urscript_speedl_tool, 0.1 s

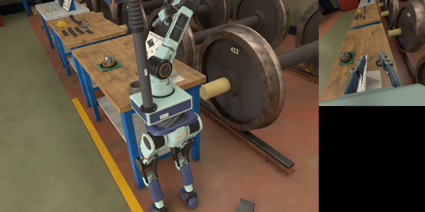R -66 551 1965, -48 56 67, 81 0 58, 46. Base. Camera 1730, -5 55 84, 100 9 0

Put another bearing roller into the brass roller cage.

speedl(in_tool([-0.178, 0.138, 0.039, 0.13, -0.06, -0.08]), a=5)
rq_move(169)
set_base([0.000, 0.000, 0.00])
